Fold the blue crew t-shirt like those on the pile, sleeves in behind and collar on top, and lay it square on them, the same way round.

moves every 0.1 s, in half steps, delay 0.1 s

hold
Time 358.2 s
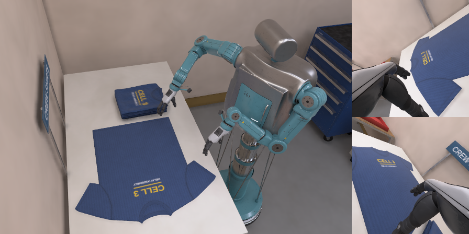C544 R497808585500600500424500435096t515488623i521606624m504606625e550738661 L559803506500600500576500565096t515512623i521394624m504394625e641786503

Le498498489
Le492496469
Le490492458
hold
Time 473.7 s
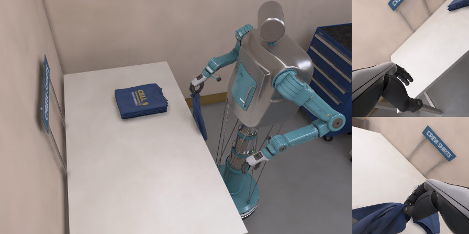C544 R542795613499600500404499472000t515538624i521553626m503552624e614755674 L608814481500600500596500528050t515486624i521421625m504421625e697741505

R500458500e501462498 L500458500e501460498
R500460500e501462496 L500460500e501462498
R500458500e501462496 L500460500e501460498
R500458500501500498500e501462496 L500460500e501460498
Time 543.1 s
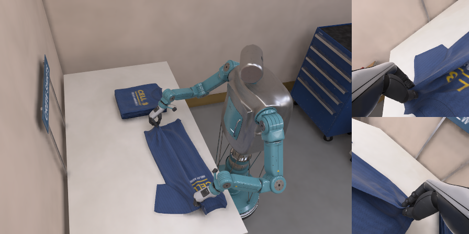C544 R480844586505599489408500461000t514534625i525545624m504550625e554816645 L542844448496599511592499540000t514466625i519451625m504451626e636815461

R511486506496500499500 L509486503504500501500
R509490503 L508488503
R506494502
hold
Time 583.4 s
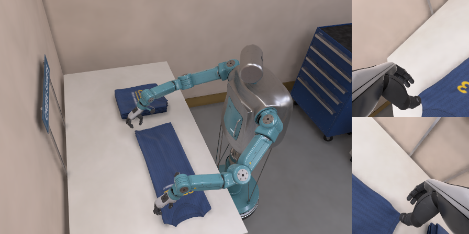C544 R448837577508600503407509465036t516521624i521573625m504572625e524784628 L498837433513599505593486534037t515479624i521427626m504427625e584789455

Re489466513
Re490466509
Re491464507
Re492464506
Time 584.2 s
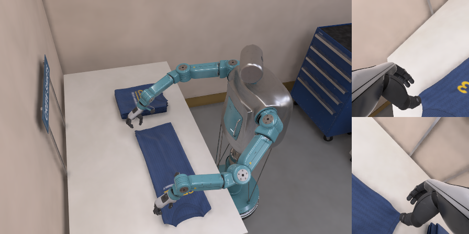C544 R448837577508600503406509466039t515520624i521574625m504574625e521770630 L498837434513599504593486534039t515480624i521426626m504426625e584789455

R536502481499514502500t500484500i500516500m500516500 L496500541501514503500t500516500i500485500m500484500
R547500476501520503500t500485500i500514500m500514500 L494500551501520503500t500515500i500486500m500486500
R557502471502526501500m500509500 L494500559501526503500
R563500467501530503500 L493502568501530504500e506510500
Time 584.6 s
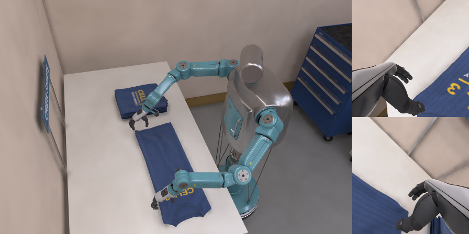C544 R457837572507600502402507479073t515503624i521591625m504591625e521767633 L496837444512599503597488521073t515497624i521409626m504409625e586792455

R568500465499532502500 L491502573501532504500
R570502464499532502500 L492502576501532504500
R571502462499532502500 L491500580502532505500
R573502462501532503500e498502465 L491502580503534503500
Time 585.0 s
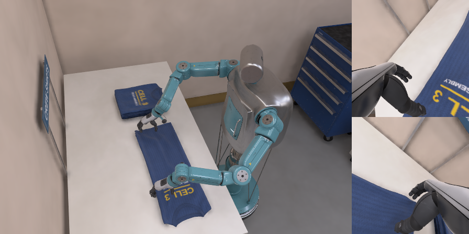C544 R472837565505600500400505502076t515501624i521592625m504592625e520768630 L495837459509600501600491498076t515499624i521408626m504408625e586794457

R573502462502534501500e498502457 L491500578501534503500
R571502462502534501500e500508451 L492500576501532504500
R571502462500532500500e504514448 L491500578502532505500
R573502462501532503500e505510444 L491502578503532503500
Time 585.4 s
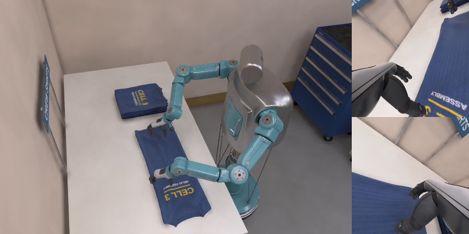C544 R487838557504600500403503526076t515501624i521592625m504592625e521770621 L493838476506600500596494474076t515499624i521408626m504408625e583796460

R573502462501532503500e507506439 L491500578501532504500
R573504462501532503500e510510436 L492502576501532504500
R570502464501532503500 L492500576501532504500
R570502464501532503500 L492500576501532503500
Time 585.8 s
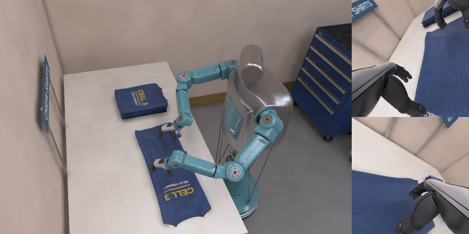C544 R502838549501600500412501547076t515501624i521592625m504592625e523772608 L491838492503600499588497452076t515499624i521408626m504408625e579797465

R565502466500530500500 L492502571501532503500
R560502468500528500500 L492502563503528503500
R550502473501524503500 L495500556501524503500
R542502477501518503500 L496500545501518503500
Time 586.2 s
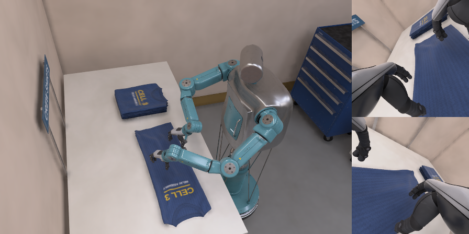C544 R514838543500600500423500564076t515501624i521592625m504592625e527777597 L489838505501600500576499435076t515499624i521408626m504408625e574797471

R529500485500512500500 L497500533501512503500
R513500492
hold
hold
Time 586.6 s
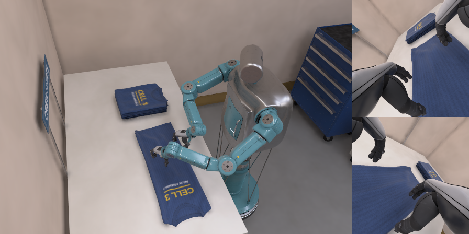C544 R518838540500600500427500568076t515501624i521592625m504592625e529778593 L489838510500600500573500431076t515499624i521408626m504408625e573797473

hold
B500503497
B499511489
B499524477
B499537465
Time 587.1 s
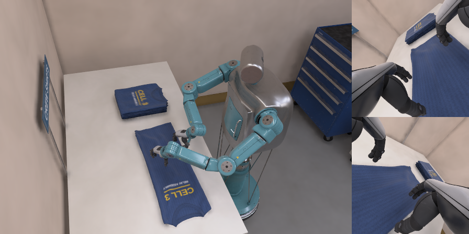C544 R519838540500600500429500571076t515501624i521592625m504592625e531778592 L488838510500600500570500429076t515499624i521408626m504408625e572797470

R501500496 B499547454
B499555446
B500560441
B500563438
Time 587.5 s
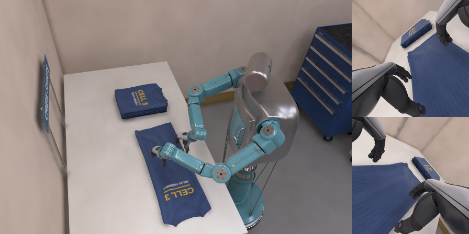C544 R521838534500600500441500581076t515501624i521592625m504592625e542778584 L487838509500600500558500419076t515499624i521408626m504408625e562797458

B500564437
B500562439
B499557444
B499549452
